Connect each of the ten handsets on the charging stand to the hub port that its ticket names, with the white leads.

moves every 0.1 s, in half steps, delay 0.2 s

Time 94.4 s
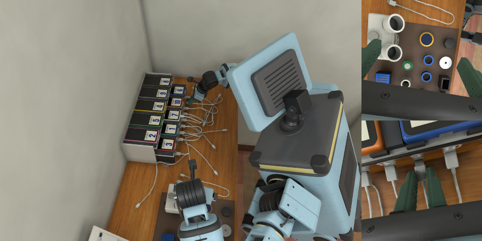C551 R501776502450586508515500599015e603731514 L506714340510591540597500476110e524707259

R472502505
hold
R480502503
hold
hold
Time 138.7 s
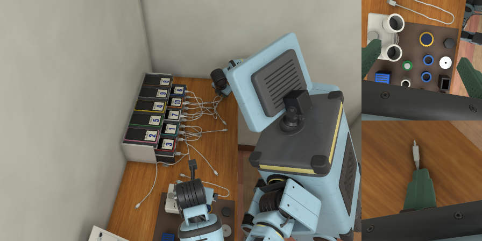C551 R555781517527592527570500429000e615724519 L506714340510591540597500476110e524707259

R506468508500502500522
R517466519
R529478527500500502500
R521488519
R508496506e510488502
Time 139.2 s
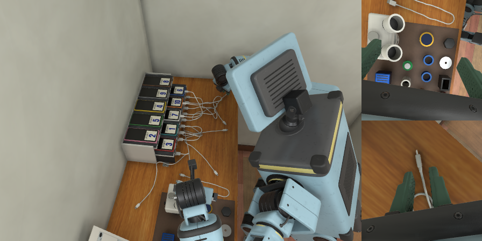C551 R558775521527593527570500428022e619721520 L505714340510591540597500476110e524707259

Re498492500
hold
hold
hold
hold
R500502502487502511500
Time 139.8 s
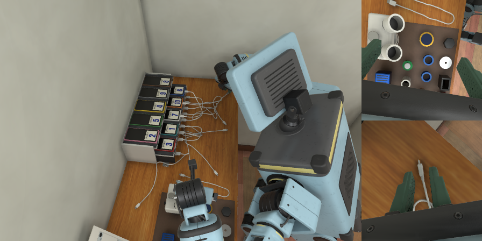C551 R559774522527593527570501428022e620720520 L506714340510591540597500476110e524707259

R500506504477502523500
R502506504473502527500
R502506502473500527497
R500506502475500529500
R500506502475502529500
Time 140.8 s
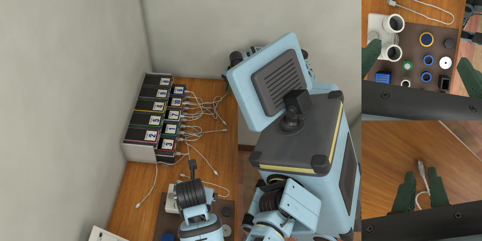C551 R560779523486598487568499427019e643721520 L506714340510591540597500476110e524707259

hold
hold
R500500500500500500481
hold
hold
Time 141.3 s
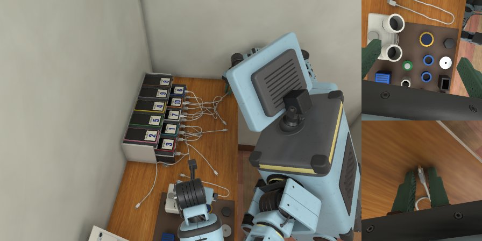C551 R560781523485598486568500426015e644722520 L506714340510591540597500476110e524707259

hold
R498500500500498498500
R490498502502486496500
R478496505506472494500
R472494507508466494500e456498504
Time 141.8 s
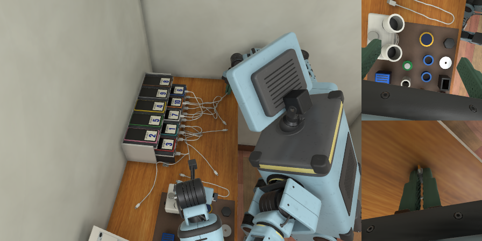C551 R559781523487598486571500430006e642722520 L506714340510591540597500476110e524707259

R472494507508466494500
R474494507508466494500
R474496505510466494500
R474496505514468495500
R476496505516468495500
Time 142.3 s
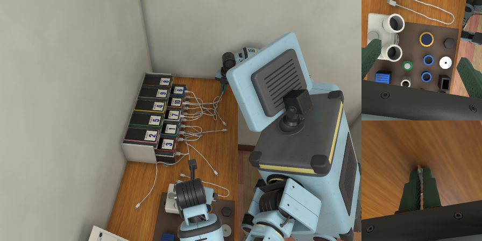C551 R551780525496600491590500456006e630722521 L506714340510591540597500476110e524707259

R478498505518470495500
R478502505520470495500
R478502503522472495500
R478498503524472495500
R478496501524474497500
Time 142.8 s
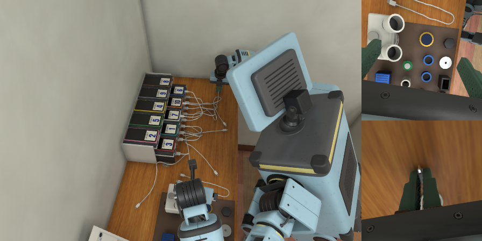C551 R545780527501600508599500483006e621723520 L506714340510591540597500476110e524707259

R478498501524474499500
R478498503526474501500
R478498503526474501500e492490500
R482498501528480503500e492492500
R486496499532486504500
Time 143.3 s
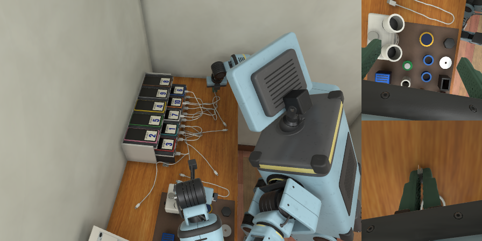C551 R539779527498595531600500509006e616722520 L506714340510591540597500476110e524707259

R492498500534492506500
R498498498536496506500
R500498498536500506500
R500496498536500506500
R500496496536500506500
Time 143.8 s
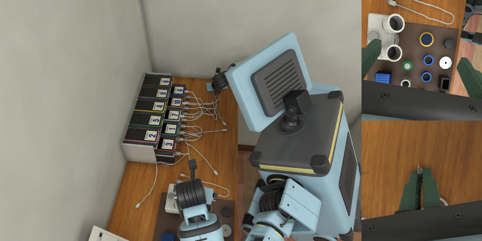C551 R537778527491580559599500516006e614723519 L506714340510591540597500476110e524707259

R502496496532500508500
R502498498515500517500
R504500498499500526500
R506500500491500530500
R504500500490500532500e546498508
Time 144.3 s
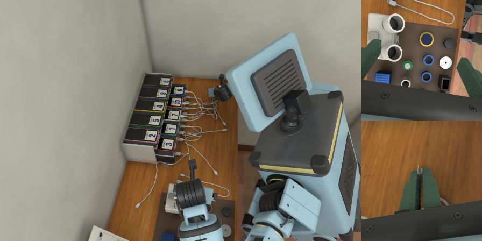C551 R538777526481565574598509516006e615725519 L505714340510591540597500476110e524707259

R502500500492500532500
R502500500496500532500
R504498502498502534500
R504498502499502530500
R502498500499500518500
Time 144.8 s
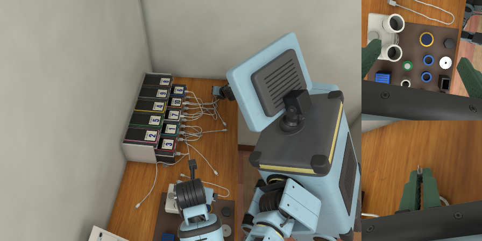C551 R539776526462560571591540515006e626726520 L506714340510591540597500476110e524707259

hold
hold
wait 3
R500502502
hold
hold
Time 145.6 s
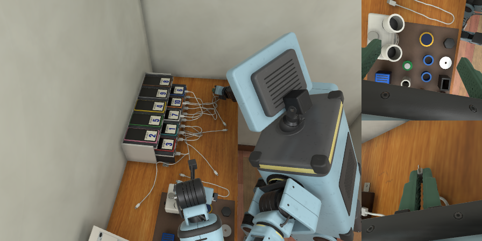C551 R539776526458557570587547514006e629727520 L506714340510591540597500476110e524707259

hold
R502498500502502500512
R502494498500502500515
R506480490
R511466484498504498500
R509472488490514494500
R504486496484522489500e468486500
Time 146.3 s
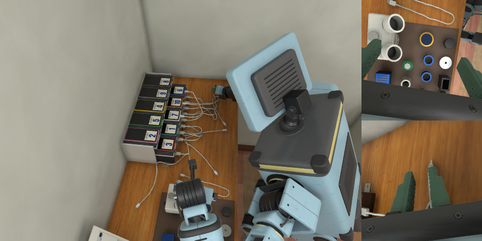C551 R540773525459558571588546513021e629726521 L505714340510591540597500476110e524707259

R500498504481526487500e460490498
R500502506481526487500
R500504506481524487500
R500502506479524487500
R498502506479524487500
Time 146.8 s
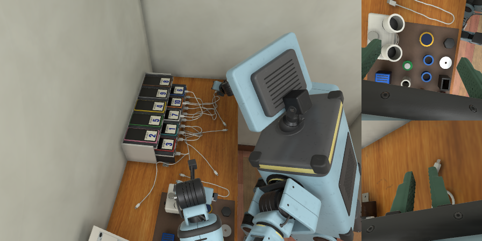C551 R541771525480571567592537488021e620724520 L505714340510591540597500476110e524707259

R498504504479524487500
R498506504479522487500
R498504506477522487500e466494492
R498502504477522487500
R496502502477522487500
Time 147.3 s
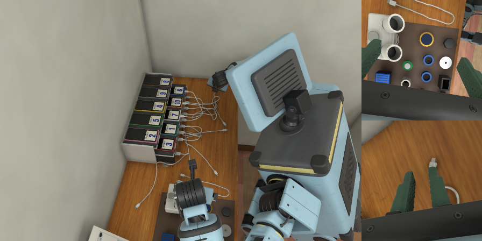C551 R540772526503585553590521461021e611724518 L506714340510591540597500476110e524707259

R496502502477522487500
R496502502478518489500
R498500502486510495500
hold
hold
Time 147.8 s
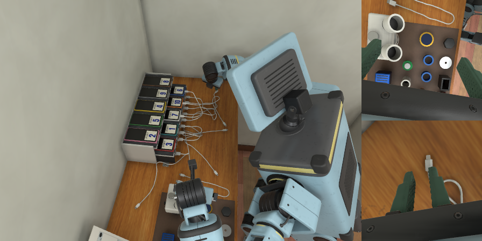C551 R539773527521593531582501442021e604723516 L505714340510591540597500476110e524707259

R500500500500500500500
hold
R500502498500502498500
R500504496499506488500e474488493
R498506494495510478500e453480484
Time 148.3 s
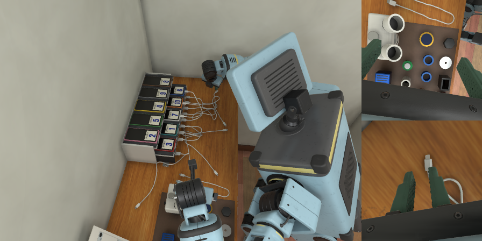C551 R540773527522593530581500441021e604724516 L506714340510591540597500476110e524707259

R496504494493514474500e443482477
R498506492495514474500e447482475
R504512496497508484500e471488487
R508514502e500494500
R512520507e508498504
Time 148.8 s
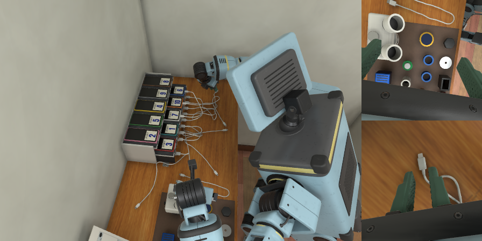C551 R539775525543587523573481434021e592719511 L505714340510591540597500476110e524707259

R510520506e508498504
R508520504
R508518504
R506510504
hold
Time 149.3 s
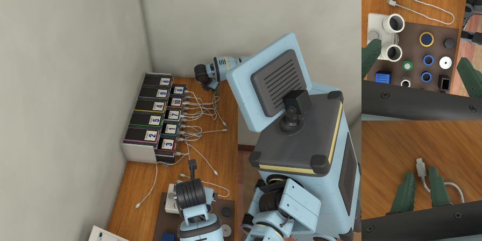C551 R542780527543587523573481434021e594719512 L505714340510591540597500476110e524707259

hold
R500502500
R500504500500500500479
hold
hold
hold
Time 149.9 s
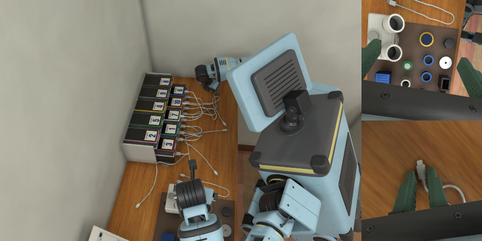C551 R542780527543587523573481434011e594720512 L506714340510591540597500476110e524707259

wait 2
R494470500502482502500
R488438499502462502500e512450507
R484422497502448504500e518436509
R480428497502440504500
R476434497500436506500
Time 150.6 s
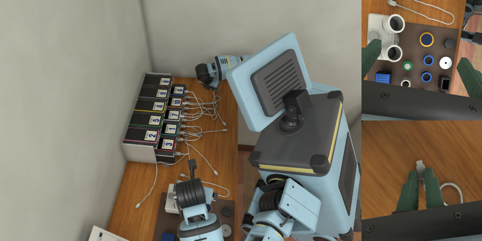C551 R541771527537588531584483449011e597711514 L505714340509591540597500476110e524706259

R470434495500436506500
R460446492500438506500
R449458488500436506500e506478502
R437472485498436504500e498482496
R429482483498436504500e492498498
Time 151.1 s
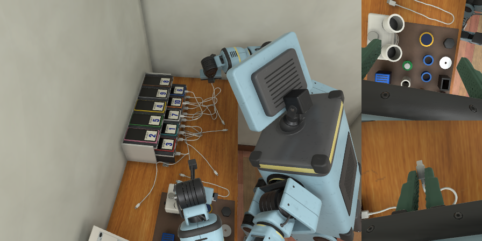C551 R532755525508589545599488506011e603704516 L506714340510591540597500476110e524707259

R425488482496436506500
R423486480496434506500
R427488479496434504500
R425488476496434504500
R425488476496436504500
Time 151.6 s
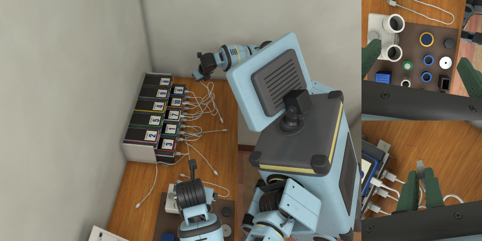C551 R512750520478590537578493562011e599704514 L506714340510591540597500476110e524707259

R427488477496436504500e473502487
R429486477494436504500e461500480
R431488479494440502500
R441494487498460502500
R454506496500482500500
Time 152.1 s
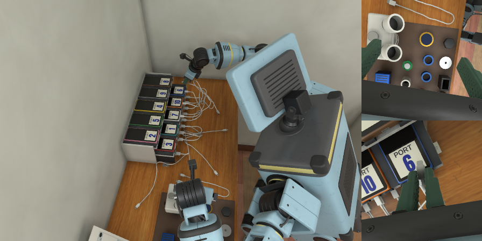C551 R492746514460591513529499596011e589705509 L506714340509591540597500476110e524706259

R474500501
R492500502
hold
hold
R494498500502500506500
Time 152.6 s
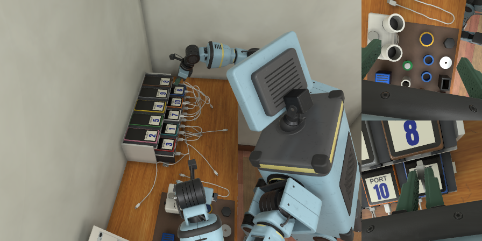C551 R484747513459591507516500599011e583706505 L506714340510591540597500476110e524706259

R490496500502500510500
R488498501
R486500503
R484500501
R480500501
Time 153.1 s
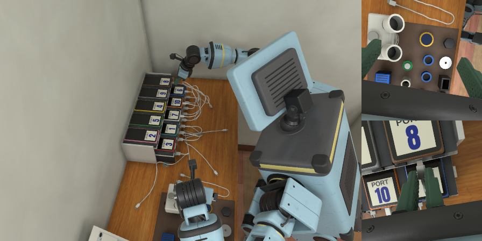C551 R482746514455589507516500599011e582707505 L506714340510591540597500476110e524706259

R476500503
R476502505
hold
R484500503502500506500
hold
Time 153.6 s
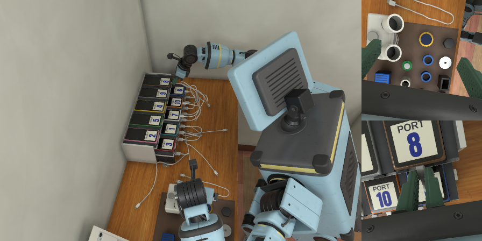C551 R480746514457590507515500599011e579707502 L506714340509591540597500476110e524706259

hold
R490500502
R496500502502500506510
R496500500502500504507
hold
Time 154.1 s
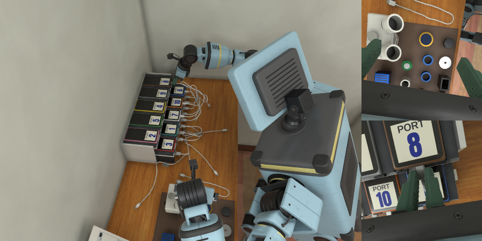C551 R480746514456589507515500599011e580707503 L506714340509591540597500476110e524706259

R500500500500500502500
R504494500
R518470499500494498500
R534446494500484496503
R559446483500466492500
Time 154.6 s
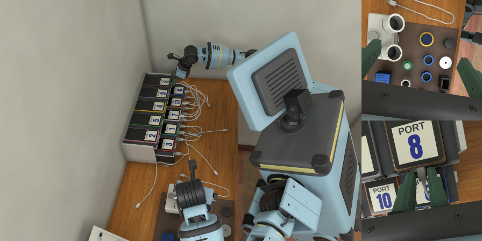C551 R480745514455589507515500599018e582706504 L505714340510591540597500476110e524706259

R581462472501450486500e549480530 Le502500500
R592490462501446484500e555494533
R598518455503446484500e562508535
R598534453505446484500e559514531
R596540455505446484503e551516524
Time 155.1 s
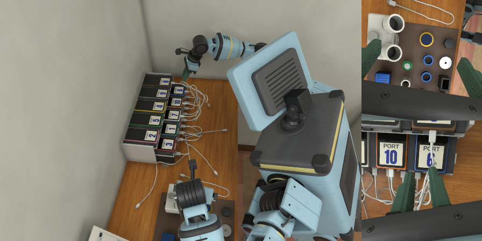C551 R499736507464593492477499597021e596703512 L506714340510591540597500476110e524706259

R586552456507446484500
R576564458507448486500
R564574459509452486500
R556576463508454490503
R554578465508454490500
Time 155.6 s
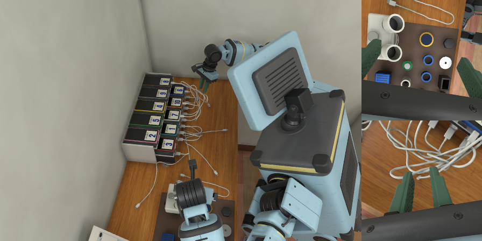C551 R523750494482597485433499574024e607709517 L506714340510591540597500476110e525706259

R550574468510458492500e514518505
R531546479506474494500
hold
R500500500500498500500
hold
